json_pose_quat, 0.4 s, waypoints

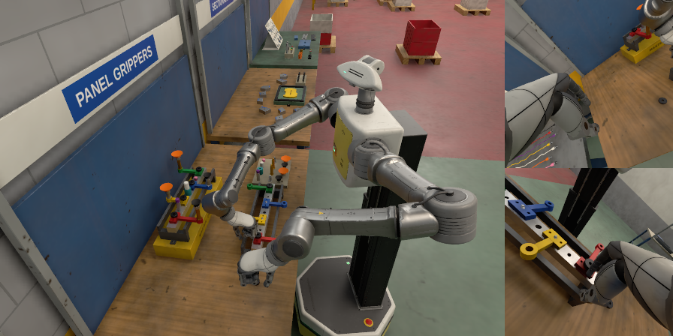R 529 180 112, 0 0 -100, -100 5 0, 19, tips 14 25 134, 16 73 135, 7 47 79, -11 44 71. L 503 554 331, 0 0 -100, -98 20 0, 26, tips 14 -21 134, 16 -80 136, 7 -47 80, -11 -44 71. Base. Camera 500 1125 1134, -1 -81 -58, -100 5 -5
{"right": {"position": [0.529, 0.180, 0.112], "rotation": [0.000, 0.688, -0.726, -0.001], "gripper": 0.019, "thumb": [0.014, 0.025, 0.134], "index": [0.016, 0.073, 0.135], "middle": [0.007, 0.047, 0.079], "ring": [-0.011, 0.044, 0.071]}, "left": {"position": [0.503, 0.554, 0.331], "rotation": [0.001, 0.632, -0.775, 0.000], "gripper": 0.026, "thumb": [0.014, -0.021, 0.134], "index": [0.016, -0.080, 0.136], "middle": [0.007, -0.047, 0.080], "ring": [-0.011, -0.044, 0.071]}, "base": [0.000, 0.000, 0.000]}

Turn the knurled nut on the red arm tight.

{"right": {"position": [0.501, 0.156, 0.111], "rotation": [-0.001, 0.690, -0.724, -0.001], "gripper": 0.020, "index": [0.017, 0.076, 0.135], "middle": [0.007, 0.047, 0.080]}, "left": {"position": [0.503, 0.551, 0.333], "rotation": [0.000, 0.632, -0.775, -0.001]}}
